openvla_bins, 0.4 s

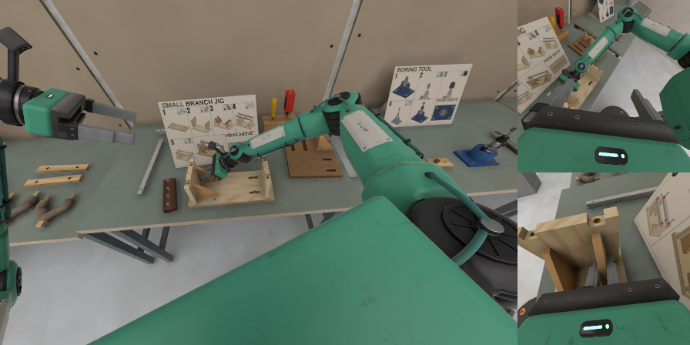R -240 11 768, -82 41 40, -9 -78 62, 11. L -269 -97 366, 80 9 59, 46 56 -69, 110. Base. Camera 677, 0 -61 -79

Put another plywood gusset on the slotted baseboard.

127 134 136 128 128 128 0 128 128 128 128 128 128 255 128 128 128
